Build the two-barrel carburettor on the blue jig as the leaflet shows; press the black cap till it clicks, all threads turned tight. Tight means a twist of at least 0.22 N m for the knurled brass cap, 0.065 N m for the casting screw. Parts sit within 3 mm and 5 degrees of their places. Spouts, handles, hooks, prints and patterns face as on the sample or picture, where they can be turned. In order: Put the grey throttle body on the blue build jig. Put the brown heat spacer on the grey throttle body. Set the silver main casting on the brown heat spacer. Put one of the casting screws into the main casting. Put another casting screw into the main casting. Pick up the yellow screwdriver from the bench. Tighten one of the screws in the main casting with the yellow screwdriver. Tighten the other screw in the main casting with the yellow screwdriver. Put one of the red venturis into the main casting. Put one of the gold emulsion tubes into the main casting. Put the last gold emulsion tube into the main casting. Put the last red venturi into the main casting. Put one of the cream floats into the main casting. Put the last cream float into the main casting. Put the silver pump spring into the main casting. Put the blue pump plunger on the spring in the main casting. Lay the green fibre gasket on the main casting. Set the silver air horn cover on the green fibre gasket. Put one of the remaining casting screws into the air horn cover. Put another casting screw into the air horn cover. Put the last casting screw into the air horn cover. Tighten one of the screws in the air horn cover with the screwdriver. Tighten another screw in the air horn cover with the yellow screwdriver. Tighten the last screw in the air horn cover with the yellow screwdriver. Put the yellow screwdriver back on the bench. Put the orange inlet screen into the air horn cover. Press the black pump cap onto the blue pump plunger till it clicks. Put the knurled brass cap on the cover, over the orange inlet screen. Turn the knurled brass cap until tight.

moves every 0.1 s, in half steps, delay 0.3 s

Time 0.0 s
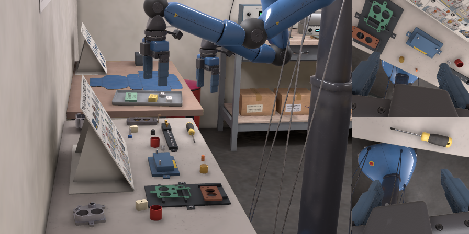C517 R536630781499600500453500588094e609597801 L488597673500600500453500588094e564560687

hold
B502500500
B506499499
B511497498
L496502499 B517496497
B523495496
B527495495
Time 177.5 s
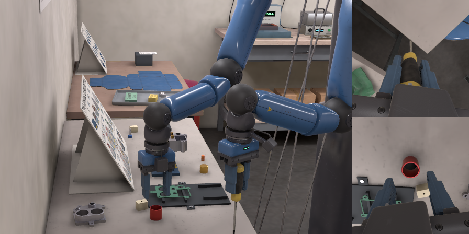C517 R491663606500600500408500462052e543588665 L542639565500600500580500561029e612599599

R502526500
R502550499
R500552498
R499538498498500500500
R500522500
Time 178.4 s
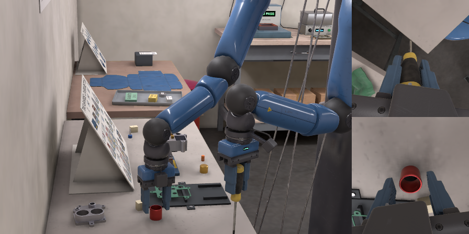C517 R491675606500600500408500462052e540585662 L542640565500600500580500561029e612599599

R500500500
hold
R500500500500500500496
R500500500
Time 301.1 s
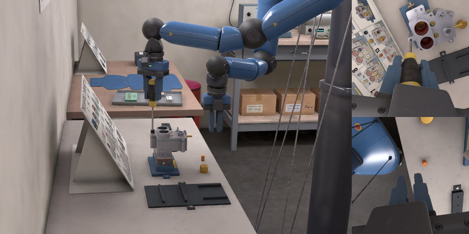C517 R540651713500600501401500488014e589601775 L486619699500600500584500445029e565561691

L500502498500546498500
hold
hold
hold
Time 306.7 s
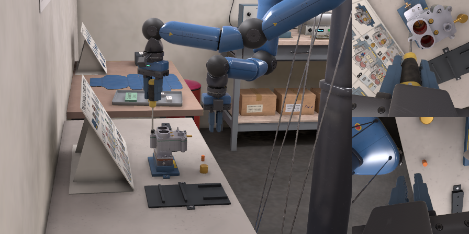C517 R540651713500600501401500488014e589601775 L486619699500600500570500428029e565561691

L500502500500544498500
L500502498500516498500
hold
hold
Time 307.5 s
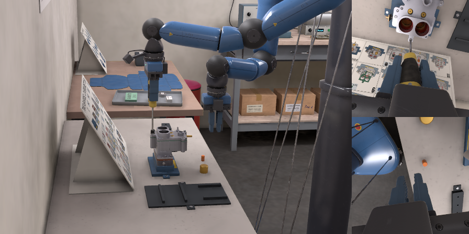C517 R540651713500600501401500488014e589601775 L486619699500600500520500402029e566561691

L500498500500386500500
L500498500500384500500
L500498500500384500500
L500498500500384500500
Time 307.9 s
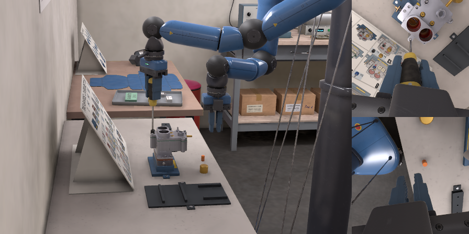C517 R540651713500600501401500488014e589601775 L486618699500600500568500426029e566561691

L500498502500384500500
L500498502500384500500
L500500500500384500500
L500500500500384500500
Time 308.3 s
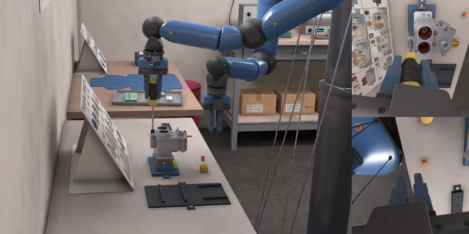C517 R540651713500600501401500488014e589601775 L486617699500600500599500516029e565560691

L500498500500384500500
L500498500500384500500
L500500498500384500500
L500500498502384500500
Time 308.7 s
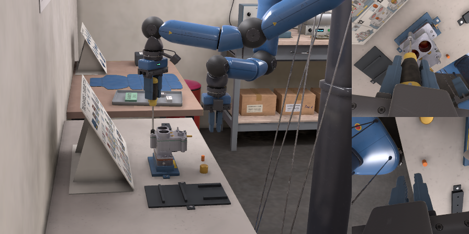C517 R540651713500600501401500488014e589601775 L486617699500600500550500587029e565560691

L500498500502384500500
L502498500500384500500
L502498500500384500500
L502500500500384500500
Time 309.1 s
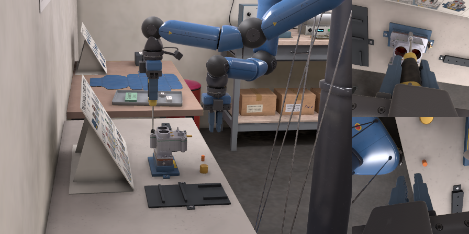C517 R540651713500600501401500488014e589601775 L485618699500600501465499594029e565560690

L500500500500384500500
L500500500500386500500
L500498500500404500500
L502498500500428500500
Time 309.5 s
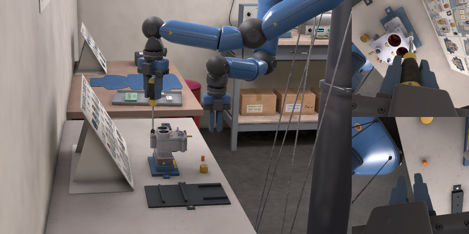C517 R540651713500600501401500488014e589601775 L486618699500600500405500532029e565560691

L502502500500460500500
L500508500
L500508500
L502506500500500500500
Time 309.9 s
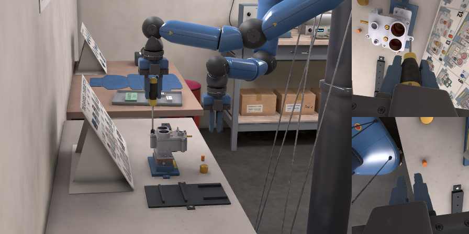C517 R540651713500600501401500488014e589601775 L486618699500600500402500479029e565560691

hold
hold
hold
L500502500500550498500
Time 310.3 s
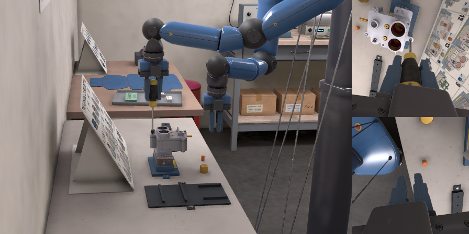C517 R540651713500600501401500488014e589601775 L486619699499600500403499477029e565561691

L500502500500600498500
L500502500500616500500
L502502500500618500500
L502502500500618500500
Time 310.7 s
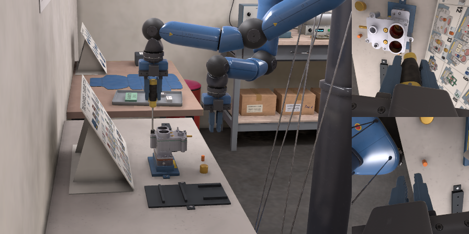C517 R540651713500600501401500488014e589601775 L485619699500600500400500503029e565560691

L501502502500618500500
L501502502500618498500
L501502502500618498500
L502502500500618498500
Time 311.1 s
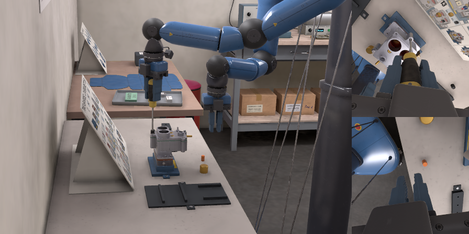C517 R540651713500600501401500488014e589601775 L486619699499600500439500579029e565560691

L502502500500618498500
L502502500500616498500
L502502500500618498500
L502502500500618498500
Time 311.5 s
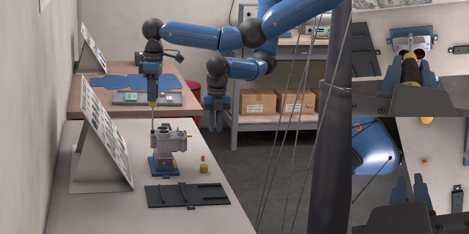C517 R540651713500600501401500488014e589601775 L485619699500600500535500594029e565560691

L504502501500618498500
L504502501500618500500
L502502500500618500500
L502502500500618498500
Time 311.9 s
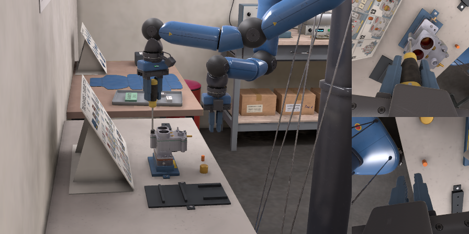C517 R540651713500600501401500488014e589601775 L485619699500600500595500531029e565560691

L502502499500618498500
L502502499500618498500
L502502499500614500500
L502502500500600500500
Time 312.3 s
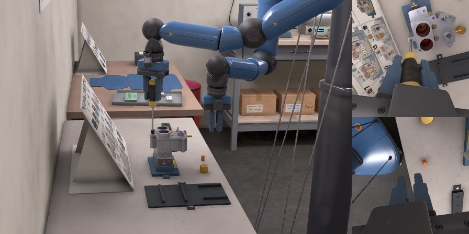C517 R540651713500600501401500488014e589601775 L486619699500600500584500445029e565560691

L502502500500578500500
L500502500500544498500
L500502500500516498500
hold
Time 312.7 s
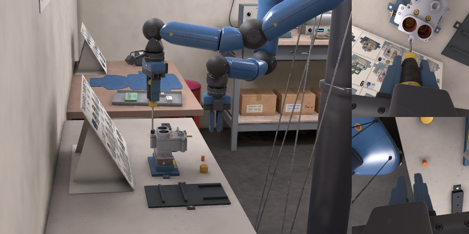C517 R540651713500600501401500488014e589601775 L486619699499600500524500403029e566561691

hold
L502496500500490500500
L502490500500472500500
L500490500500436500500
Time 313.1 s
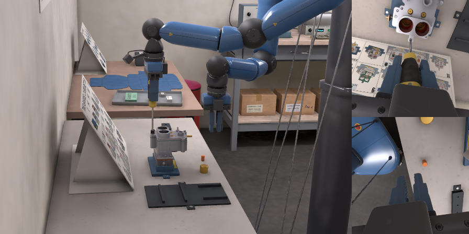C517 R540651713500600501401500488014e589601775 L486619699500600500517500401029e565560691

L500494500500402500500
L500498500500388500500
L500498500500384500500
L500498500500384500500
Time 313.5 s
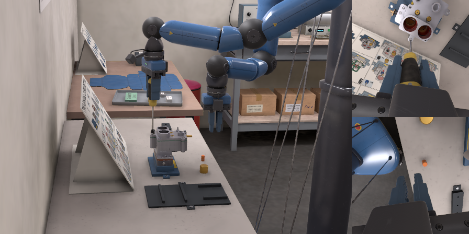C517 R540651713500600501401500488014e589601775 L486618699500600500559500419029e565560691

L500498500500384500500
L500498500500384500500
L500500500500384500500
L500500500500384500500
